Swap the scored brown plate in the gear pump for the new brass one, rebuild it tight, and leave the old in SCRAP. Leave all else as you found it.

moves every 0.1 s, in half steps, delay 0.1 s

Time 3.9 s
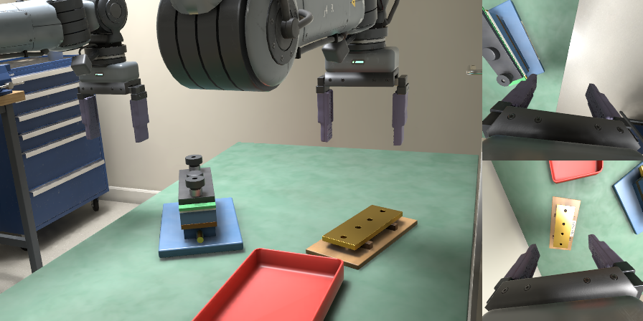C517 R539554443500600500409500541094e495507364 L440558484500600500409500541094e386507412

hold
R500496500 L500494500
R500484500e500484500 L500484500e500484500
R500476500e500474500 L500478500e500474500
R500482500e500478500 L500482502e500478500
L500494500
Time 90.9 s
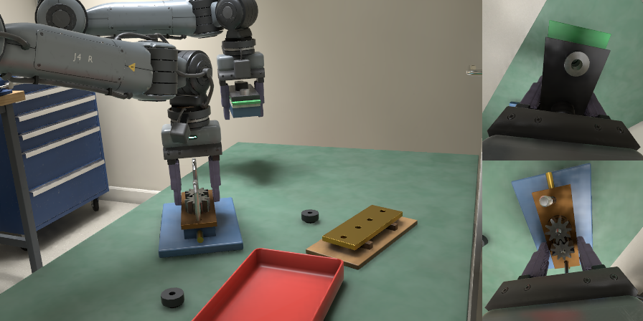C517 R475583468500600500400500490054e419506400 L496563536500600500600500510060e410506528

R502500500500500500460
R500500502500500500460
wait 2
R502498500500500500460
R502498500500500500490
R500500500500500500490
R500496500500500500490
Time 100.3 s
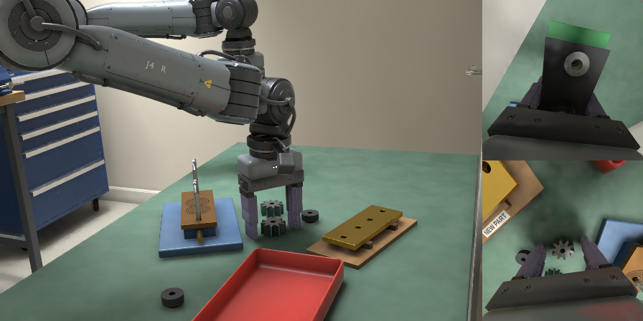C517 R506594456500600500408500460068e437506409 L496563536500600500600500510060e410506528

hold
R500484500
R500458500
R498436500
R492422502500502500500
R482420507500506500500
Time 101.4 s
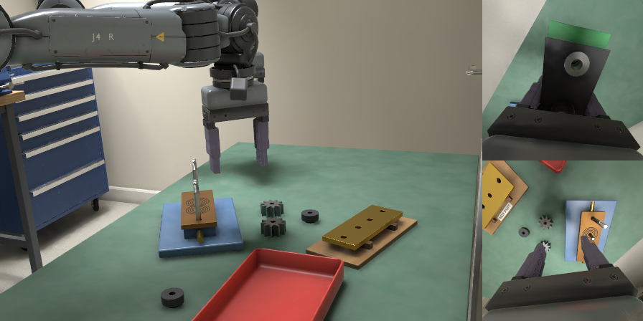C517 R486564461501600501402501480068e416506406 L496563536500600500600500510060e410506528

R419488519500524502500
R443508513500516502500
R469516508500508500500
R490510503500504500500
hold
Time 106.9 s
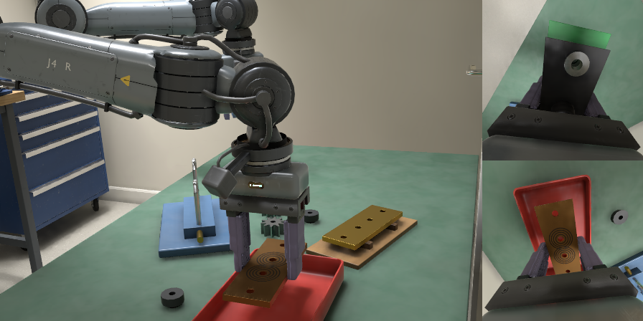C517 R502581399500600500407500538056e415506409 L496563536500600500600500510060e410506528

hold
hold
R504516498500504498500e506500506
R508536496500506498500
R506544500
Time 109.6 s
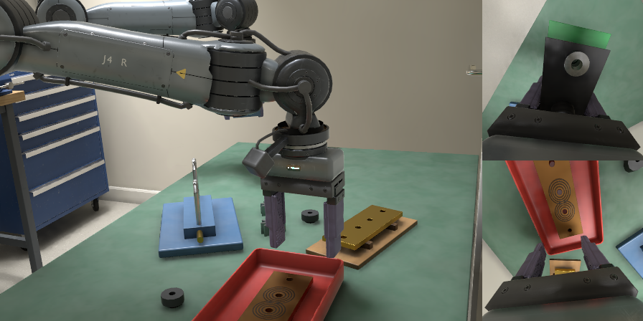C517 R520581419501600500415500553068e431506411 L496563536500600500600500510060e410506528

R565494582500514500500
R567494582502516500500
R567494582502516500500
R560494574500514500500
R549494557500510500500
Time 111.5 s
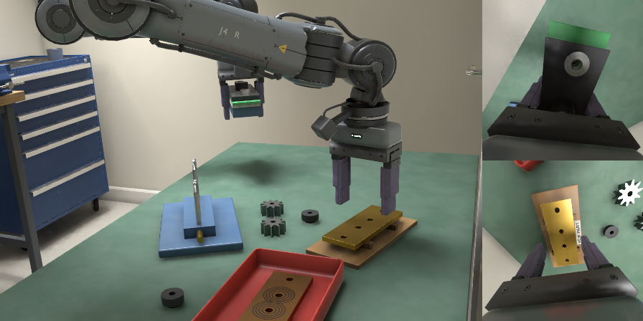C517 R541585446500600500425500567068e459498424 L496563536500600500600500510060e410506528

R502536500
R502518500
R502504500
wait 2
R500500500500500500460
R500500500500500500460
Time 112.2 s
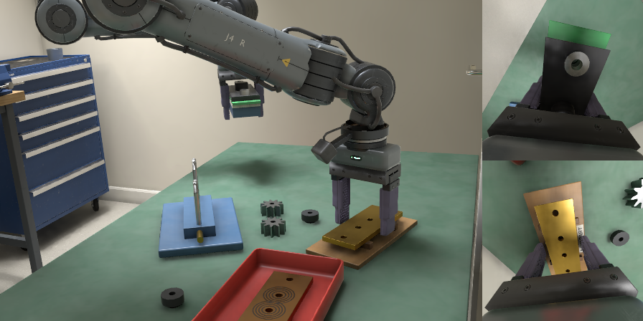C517 R541590446500600500425500567068e462497425 L496563536500600500600500510060e410506528

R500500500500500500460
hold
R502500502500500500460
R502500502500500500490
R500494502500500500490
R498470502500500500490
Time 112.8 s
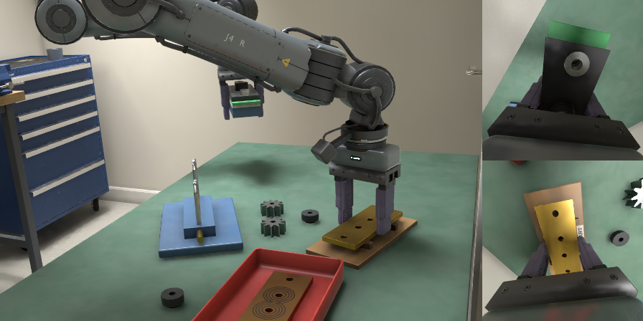C517 R541590446500600500425500567056e461497425 L496563536500600500600500510060e410506528

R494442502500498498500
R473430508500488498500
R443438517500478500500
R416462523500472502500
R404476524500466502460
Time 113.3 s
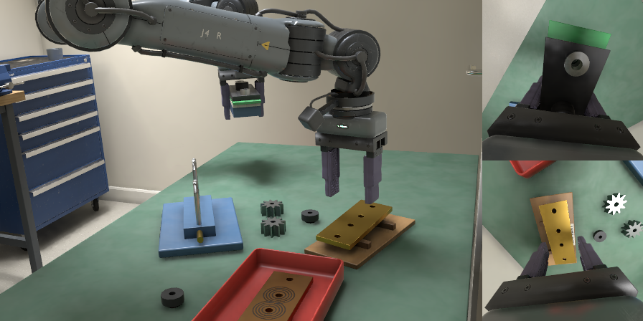C517 R532575448501600500418501558046e445504419 L496563536500600500600500510060e410506528

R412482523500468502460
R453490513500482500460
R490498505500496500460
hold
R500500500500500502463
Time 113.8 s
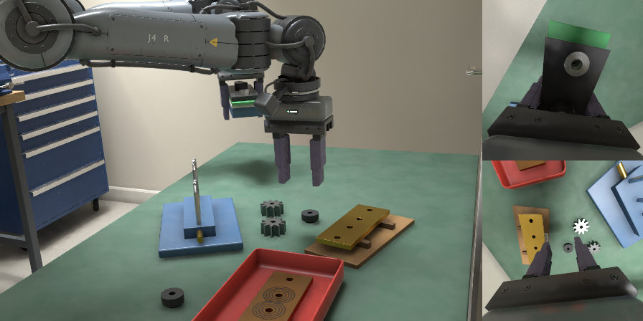C517 R518572452501600500410501543030e436506416 L496563536500600500600500510060e410506528

hold
hold
R524508493500506500540
R549516487500514500540
R569520484500518500540
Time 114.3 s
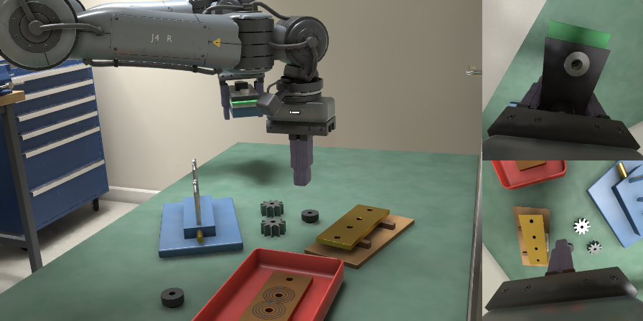C517 R523574450500600500412500547000e440505417 L496563536500600500600500510060e410506528

R575524483500520500540
R565520482500518498540
R549514487500514498540
R524508493500508500536
hold
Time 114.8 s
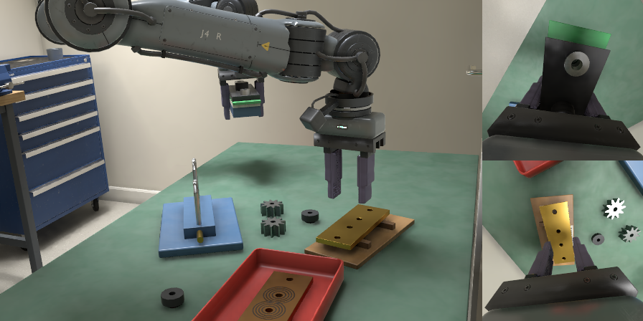C517 R538579447500600500419500559061e454501422 L496563536500600500600500510060e410506528

hold
hold
R502528500
R502554500
R500552502
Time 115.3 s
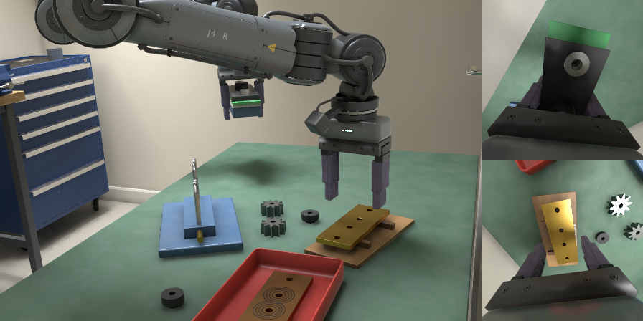C517 R537583447500600500419500559068e456500422 L496563536500600500600500510060e410506528

R500536502
R502518502
hold
R500500500
R500500500
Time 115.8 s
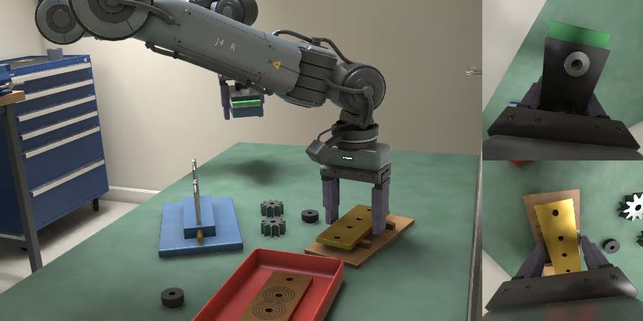C517 R537590447500600500419500559068e458499423 L496563536500600500600500510060e410506528

R500500500500500500460
R502500500500500500460
R500500500500500500460
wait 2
R502500502500500500460
R502494502500500500490
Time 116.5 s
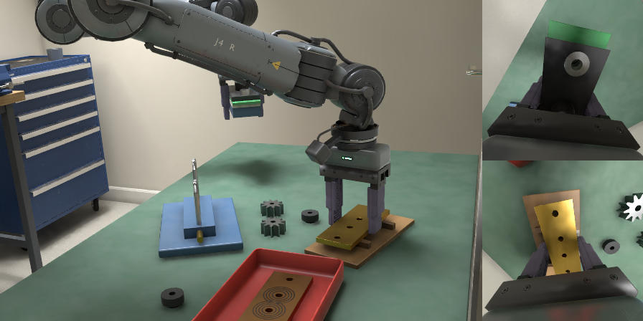C517 R537590447500600500419500559056e458499423 L496563536500600500600500510060e410506528

R500472502500500500490
R496444504500498500490
R473434508500490500500
R447436513500482500500
R425452519500474500500
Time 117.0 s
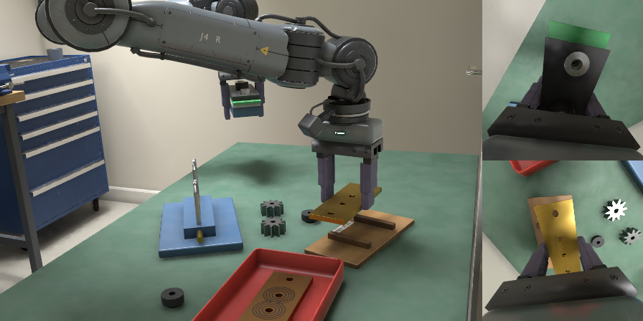C517 R531577448500600500415500553056e447503420 L496563536500600500600500510060e410506528

R414466525500470500500
R410474527500470500500
R408474526500468500500
R408474524500468500500
R410474525500470500500
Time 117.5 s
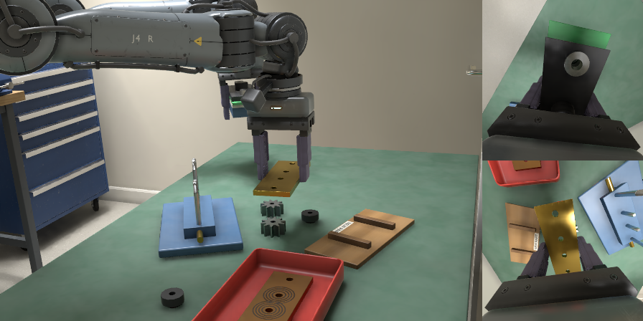C517 R503569456500600500403500523056e427506411 L496563536500600500600500510060e410506528

R410474525500470502500
R410474527500468502500
R408474526500468500500
R412478525502472500500
R435496516502478500500
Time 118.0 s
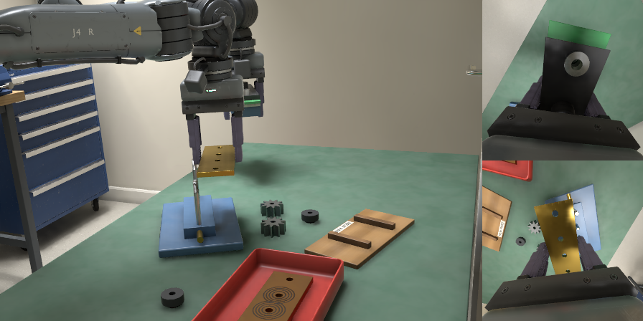C517 R480563462500600500400500497056e414505400 L496563536500600500600500510060e410506528

R461512512500486500500
R486512505500494500500
R498502502
hold
hold
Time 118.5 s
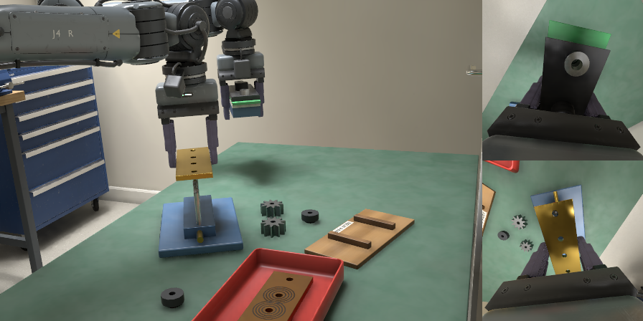C517 R475565463500600500400500491056e413504398 L496563536500600500600500510060e410506528

hold
hold
R502496502
R504496502
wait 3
R500504500
R500512498
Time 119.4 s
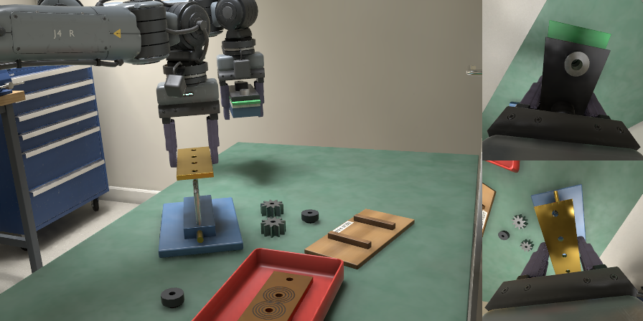C517 R475565464500600500400500491056e413504398 L496563536500600500600500510060e410506528

R500514498
R502512500
R502506502
hold
hold
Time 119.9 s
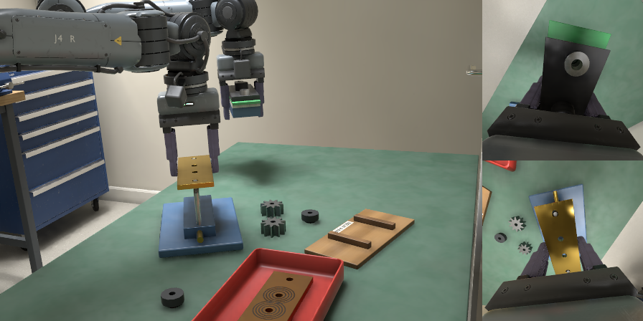C517 R475569463500600500400500491056e413505398 L496563536500600500600500510060e410506528

hold
R500506500
R500516500
R502516500
R502510500
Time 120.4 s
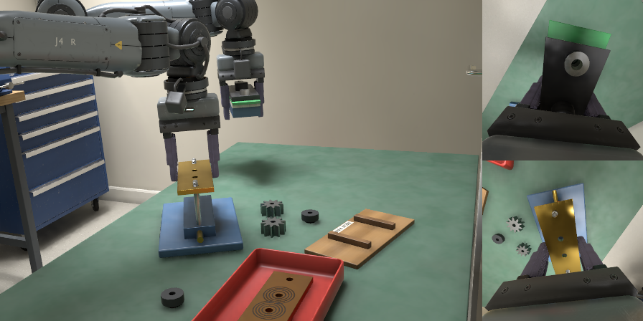C517 R475572463500600500400500491056e414505398 L496563536500600500600500510060e410506528

R502504500
hold
hold
R500514500
R500534500
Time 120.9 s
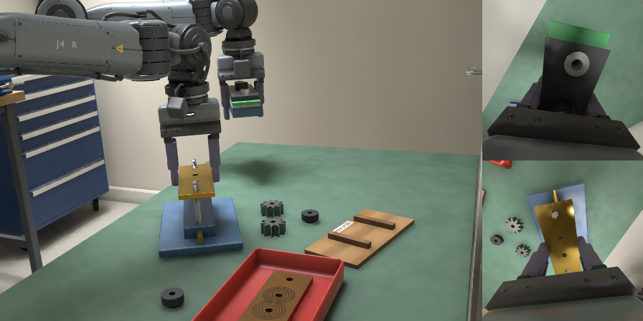C517 R475576463500600500400500491056e414505398 L496563536500600500600500510060e410506528

R502542500
R502540500
R500532500
R500522500
R502510500
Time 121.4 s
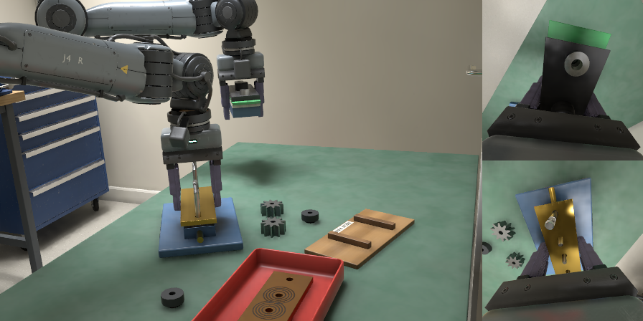C517 R475585463500600500400500491056e416505399 L496563536500600500600500510060e410506528

hold
hold
hold
R500502500500500500510
hold
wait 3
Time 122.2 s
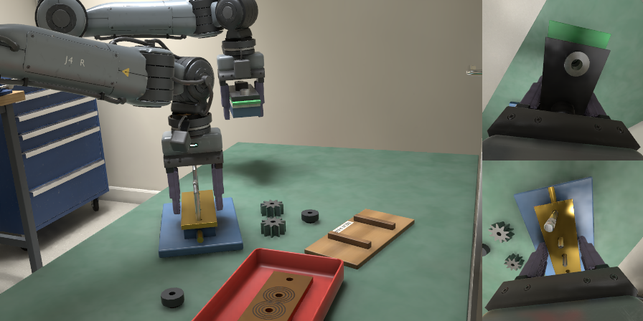C517 R475586463500600500400500491066e416505399 L496563536500600500600500510060e410506528

hold
R502484500
R502458502
R500436502
R500424500
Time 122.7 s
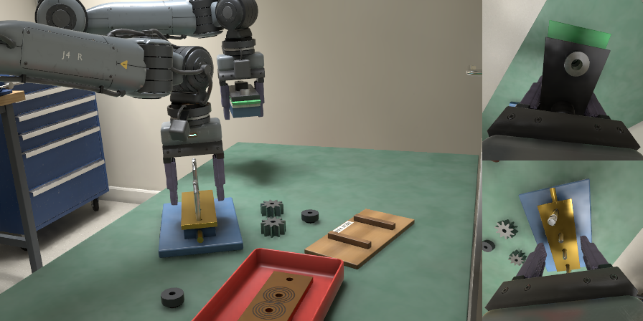C517 R475575463500600500400500491066e415505398 L496563536500600500600500510060e410506528

R502420500
R504418500
R516422499500496500500e504502506
R535430492500494500500e513504517
R559446488500490500500e520506535
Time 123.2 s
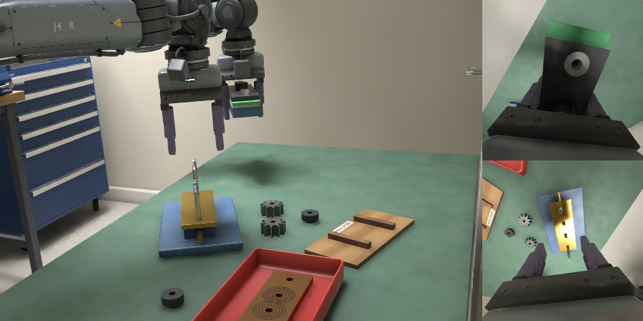C517 R479556462500600501401500488066e413505400 L496563536500600500600500510060e410506528

R581468483498488500500
R589494481498486500500
R591516482500482500500
R579540485500482500500
R557566487500482500500
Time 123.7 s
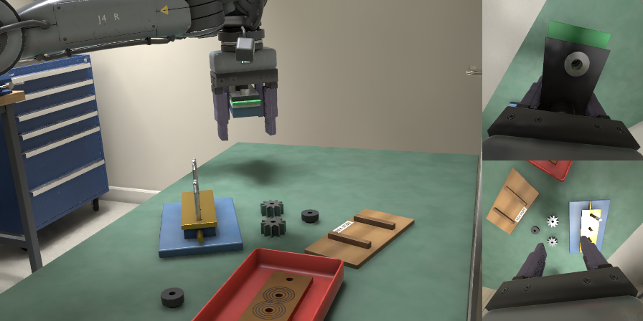C517 R503558457499600500404499472066e424506412 L496563536500600500600500510060e410506528

R535584492500482498500
R514594497500486498500
R504586498500488498500
R500568500500490500500
R500544500
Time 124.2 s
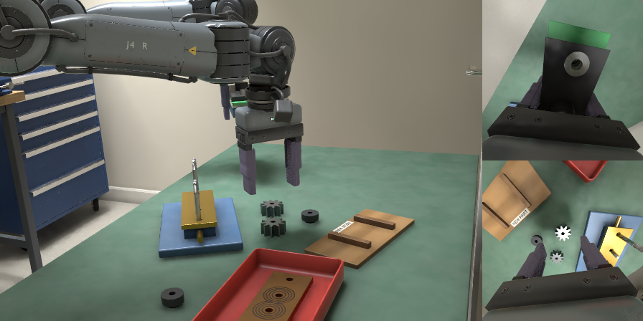C517 R506579456499600500408499461066e430506412 L496563536500600500600500510060e410506528

R500518500500498498500
hold
R498500500
hold
R500510500500500500488
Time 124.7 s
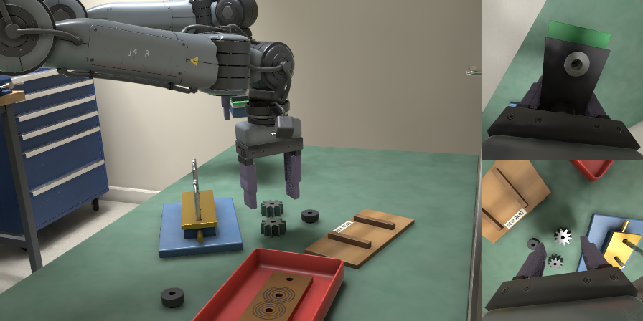C517 R506581456500600500408500460066e430506411 L496563536500600500600500510060e410506528

R502528500
R502544500
R502550500
R500544500
R500532500
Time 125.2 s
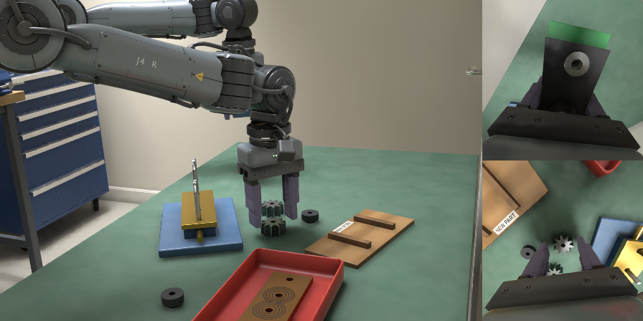C517 R506592456500600500408500460054e434506411 L496563536500600500600500510060e410506528

R500518500
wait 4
R502500500500500500460
R502500500500500500460
R502500502500500500460
hold
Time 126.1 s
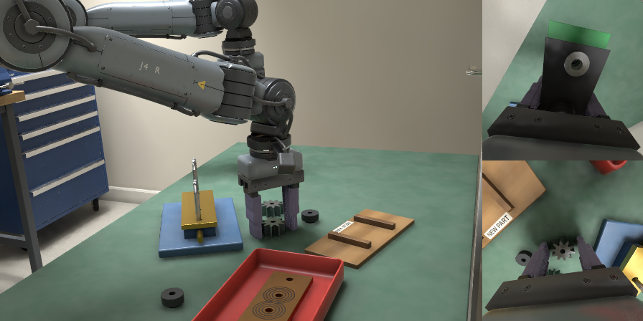C517 R506595456500600500408500460054e435506412 L496563536500600500600500510060e410506528

hold
R500498500500500500460
R500498500500500500490
R500500500500500500490
R502496500500500500490
